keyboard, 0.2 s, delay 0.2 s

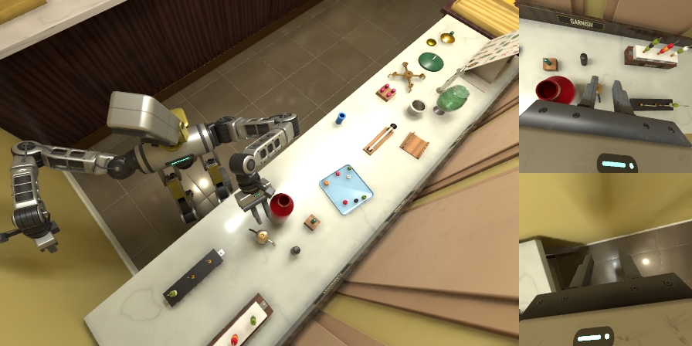R -726 935 95, -30 91 -27, -67 0 74, 45. L 41 792 167, 32 75 -58, -83 -6 -55, 27. Base. Camera 1905, 3 92 38, 100 -4 0

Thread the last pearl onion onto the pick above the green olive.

L> d45 f5 w22 i2 q8 j1
